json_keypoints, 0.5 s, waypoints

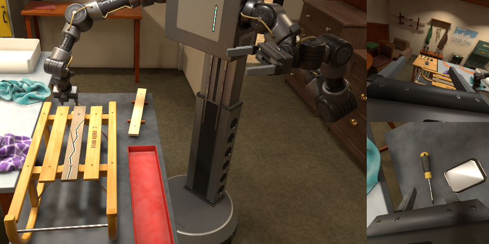R 393 -544 829, -34 -32 -88, -68 73 0, 60. L 475 404 1394, 84 -54 -7, -54 -84 1, 110. Base. Camera 1243 825 1744, -67 -51 -54, -65 76 8
{"right": {"points": [434.2, -505.3, 935.1, 420.4, -573.0, 829.1, 365.9, -514.5, 829.0]}, "left": {"points": [374.0, 468.4, 1402.7, 439.8, 349.0, 1394.8, 509.8, 458.5, 1393.8]}, "base": [0.0, 0.0, 0.000]}

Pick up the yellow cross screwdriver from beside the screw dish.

{"right": {"points": [397.8, -540.6, 844.7, 382.0, -607.8, 738.8, 329.1, -547.9, 738.8]}, "left": {"points": [374.0, 468.1, 1402.8, 439.8, 348.8, 1394.9, 509.9, 458.3, 1393.9]}, "base": [0.3, 0.0, 0.000]}
